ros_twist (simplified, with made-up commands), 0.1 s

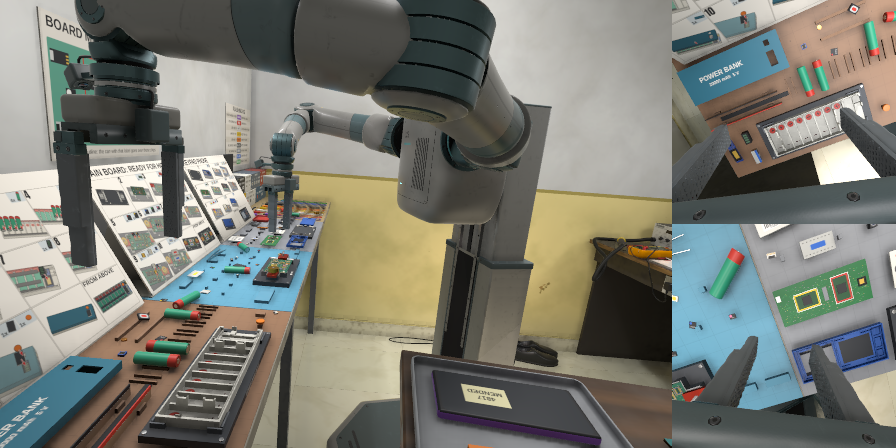R 444 -278 74, 1 1 -100, -67 -74 -1, 60. L 675 402 215, -1 0 -100, -47 -88 0, 128. Base. Camera 533 894 352, -22 -95 -21, -97 21 7

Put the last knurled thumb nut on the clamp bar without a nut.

right_twist: {linear: {x: -0.071, y: -0.251, z: -0.005}, angular: {x: 0.00, y: 0.00, z: 0.00}}
right_gripper: {position: 0.060}
left_twist: {linear: {x: 0.000, y: 0.000, z: 0.000}, angular: {x: 0.00, y: 0.00, z: 0.00}}
left_gripper: {position: 0.128}
cmd_vel: {linear: {x: 0.000, y: 0.000}, angular: {z: 0.00}}
